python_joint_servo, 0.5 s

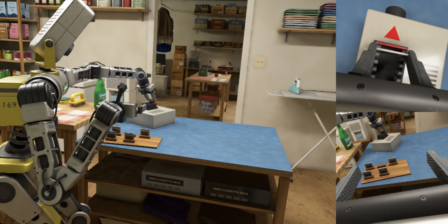R joints 9 19 16 139 -89 78 -27, 356 -119 1046, 39 92 -7, 92 -39 1, 110. L joints 101 63 -109 50 82 -55 -147, 567 642 929, 44 36 -82, 65 -76 1, 49. Torso joints 340. Base. Camera 262 -1207 1280, 22 95 -22, 98 -21 5
right.servo_j([0.163, 0.327, 0.273, 2.427, -1.549, 1.365, -0.464])
right.gripper.move(0.110)
left.servo_j([1.766, 1.097, -1.910, 0.879, 1.435, -0.967, -2.564])
left.gripper.move(0.049)
torso.move(0.340)
base.move(0.000, 0.000, 0.000)

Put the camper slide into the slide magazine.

left.servo_j([1.753, 1.094, -1.913, 0.880, 1.427, -0.957, -2.556])
left.gripper.move(0.060)
